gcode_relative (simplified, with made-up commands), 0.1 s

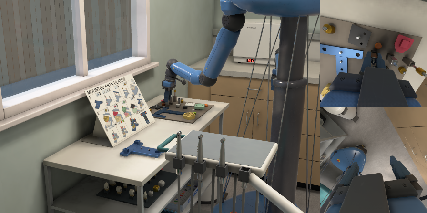R 319 -456 883, 0 0 -100, 0 -100 0, 94. L 604 241 854, 14 9 -99, 49 -87 -1, 18. Base. Camera -1419 1698 1563, 79 -55 -29, -57 -82 -1

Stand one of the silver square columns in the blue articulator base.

T2 G91 G1 X-1.6 Y1.8 Z11.5 A0.0 B0.1 C0.5 S11.7
